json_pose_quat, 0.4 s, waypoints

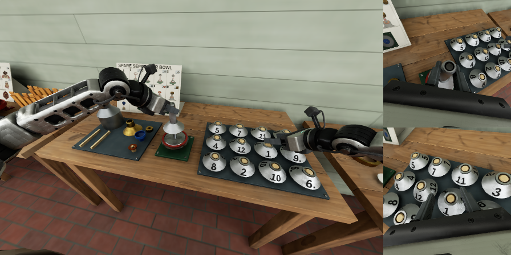R 554 -211 93, 62 45 -64, 59 -81 0, 57. L 512 187 194, 64 -41 -65, -54 -84 1, 27. Camera 123 20 445, 75 18 -63, 23 -97 0
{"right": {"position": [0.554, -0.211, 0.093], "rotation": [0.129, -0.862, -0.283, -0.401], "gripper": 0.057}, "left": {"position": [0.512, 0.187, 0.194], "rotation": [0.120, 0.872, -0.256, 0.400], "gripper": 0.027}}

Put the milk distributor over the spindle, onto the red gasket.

{"right": {"position": [0.554, -0.212, 0.093]}, "left": {"position": [0.511, 0.187, 0.140], "rotation": [0.119, 0.870, -0.257, 0.403], "gripper": 0.000}}
